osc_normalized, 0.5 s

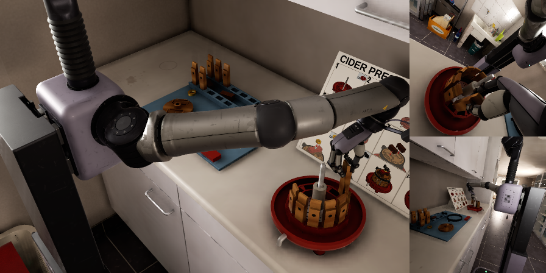R 449 -418 150, 2 -9 -100, -87 49 -6, 10, tips 13 28 104, 20 50 106, 6 50 105, -8 36 47. Base. Camera -232 -820 868, 46 63 -63, 78 -63 -7

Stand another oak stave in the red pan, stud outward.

[-0.003, -0.005, -0.066, 0.000, 0.000, 0.000, 1.00, -0.009, -0.001, 0.005, 0.000, 0.000, 0.000, 0.000, 0.000, 0.000, 0.000, 0.000, 0.000, 0.000, 0.000, 0.000]
